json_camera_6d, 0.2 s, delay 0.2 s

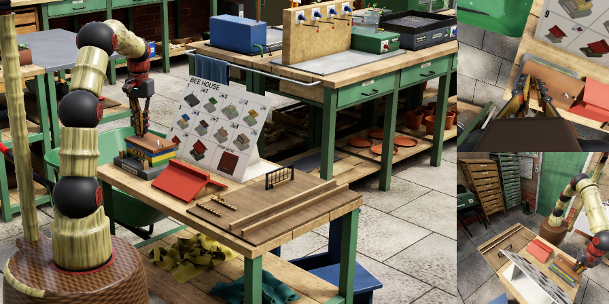R -304 -86 2462, 1 93 37, 92 14 -37, 13. Base. Camera 952, -1 -93 -37
{"arm": {"position": [-0.304, -0.086, 2.462], "rotation": [0.398, -0.337, 0.853, 0.917, 0.141, -0.372], "gripper": 0.013}, "base": [0.000, 0.000, 0.000]}

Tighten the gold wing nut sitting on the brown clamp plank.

{"arm": {"position": [-0.306, -0.084, 2.458], "rotation": [0.399, -0.337, 0.853, 0.917, 0.142, -0.373], "gripper": 0.013}, "base": [0.000, 0.000, 0.000]}
